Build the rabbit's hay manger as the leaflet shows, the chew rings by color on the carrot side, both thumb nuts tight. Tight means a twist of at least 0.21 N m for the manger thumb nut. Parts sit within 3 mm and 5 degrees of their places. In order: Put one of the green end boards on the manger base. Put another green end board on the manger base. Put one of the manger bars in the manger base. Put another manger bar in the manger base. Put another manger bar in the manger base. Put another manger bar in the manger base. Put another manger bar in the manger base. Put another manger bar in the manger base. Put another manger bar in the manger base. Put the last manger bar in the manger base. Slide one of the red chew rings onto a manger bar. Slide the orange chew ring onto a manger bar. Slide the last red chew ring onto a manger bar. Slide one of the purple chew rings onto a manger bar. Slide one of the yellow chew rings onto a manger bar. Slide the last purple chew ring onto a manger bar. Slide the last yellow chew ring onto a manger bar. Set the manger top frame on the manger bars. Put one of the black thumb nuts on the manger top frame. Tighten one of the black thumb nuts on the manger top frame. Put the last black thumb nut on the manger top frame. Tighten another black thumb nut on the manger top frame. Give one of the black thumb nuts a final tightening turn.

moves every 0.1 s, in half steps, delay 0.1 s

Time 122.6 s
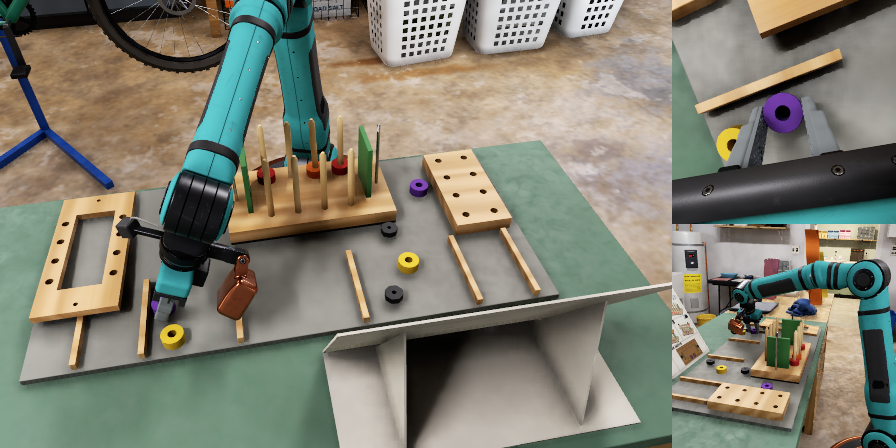C544 R427681389460592499497500600035

R529370550496586481500
R536362560494604478500
R543360565491616477500
R547368567487622479500
R550384572487624482500
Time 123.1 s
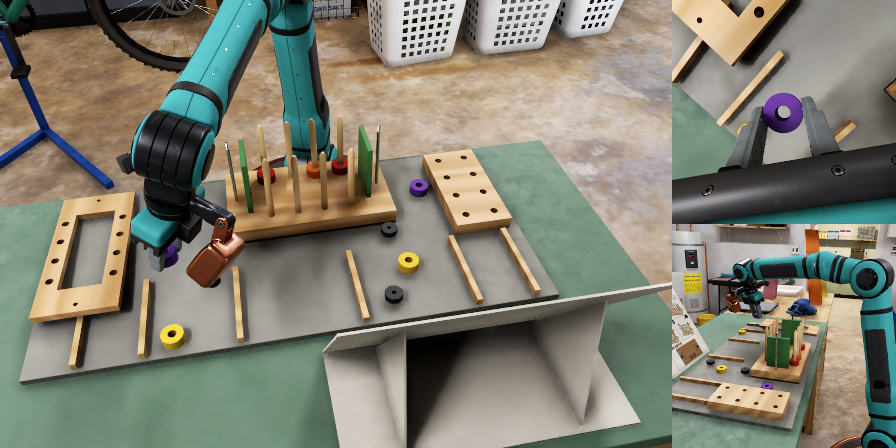C544 R431661396472595511540501592035

R551402577486626488500
R552422581490626493500
R554442582492626496500
R555462586495626496500
R558476589496628498500
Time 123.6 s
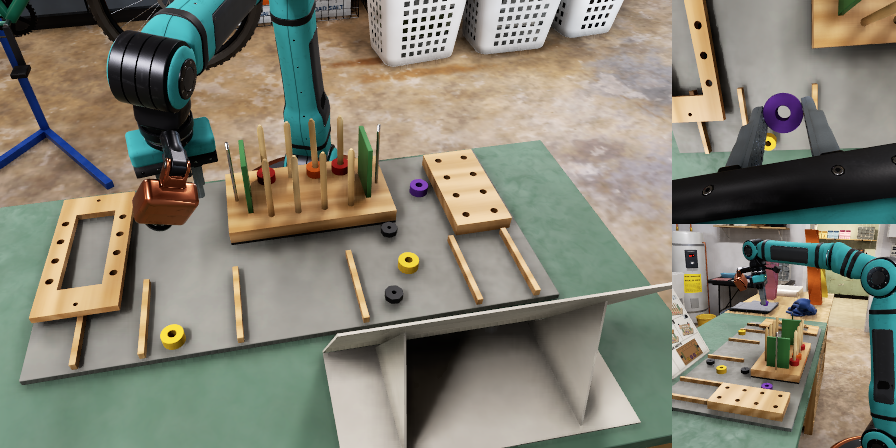C544 R441640411495598517597501526035

R557488592499628498500
R557492592500628500500
R559496591500628500500
R559496591500628500500
R559498591500628500500
